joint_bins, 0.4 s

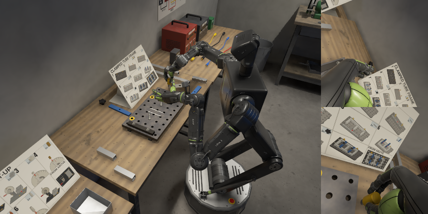R joints 78 62 -74 128 53 -109 103, 426 -305 951, -1 0 -100, 68 -73 0, 16, tips 15 30 124, 24 60 126, 6 63 125, -10 41 57, -21 41 52. L joints 42 27 -24 142 33 -82 134, 443 41 1143, 37 -93 -4, -86 -35 36, 96, tips 15 12 123, 21 -106 124, 4 -106 125, -13 -107 122, -28 -104 102. Torso joints 382. Base. Camera 388 1079 1892, 5 -76 -65, -100 -7 1

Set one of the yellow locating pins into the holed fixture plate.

136 81 120 80 118 141 105 4 128 128 128 128 128 128 128 128 128 128 129 127 128 129 127 129 128 128 128 129 127 128 255 128 128 128 128 128 128 128 128 128 128 128 128 128 128 128 127 128 128 128
